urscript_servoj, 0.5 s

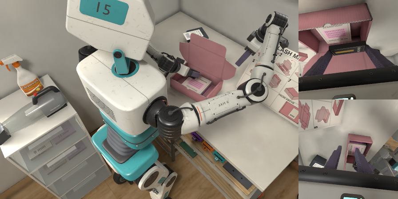R joints 89 27 -61 53 91 -105 -66, 592 -187 261, -3 34 -94, -100 -9 0, 45. L joints 73 19 -90 120 30 -104 100, 477 37 132, 69 6 -72, -9 100 -1, 112. Torso joints 368. Base. Camera -260 -551 1081, 37 50 -78, 72 -69 -9
servoj([1.5538, 0.4671, -1.0603, 0.9297, 1.5873, -1.8357, -1.1497]) # right
rq_move(166) # right
servoj([1.2753, 0.3238, -1.5647, 2.0994, 0.5269, -1.8071, 1.7381]) # left
rq_move(33) # left
set_torso([0.368])
set_base([0.000, 0.000, 0.0000])

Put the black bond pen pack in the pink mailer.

servoj([1.5541, 0.4666, -1.0604, 0.9300, 1.5872, -1.8358, -1.1486]) # right
servoj([1.2329, 0.2033, -1.6018, 1.9285, 0.4652, -1.7564, 1.7339]) # left
rq_move(52) # left
set_base([0.000, 0.000, -0.0002])
